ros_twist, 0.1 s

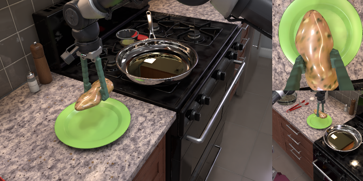R 717 -9 118, 0 0 -100, 100 3 0, 48. Camera 215 520 641, 45 -67 -59, -85 -52 -6

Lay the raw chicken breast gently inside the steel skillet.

twist: {linear: {x: 0.004, y: -0.032, z: 0.032}, angular: {x: 0.00, y: 0.00, z: 0.00}}
gripper: {position: 0.046}
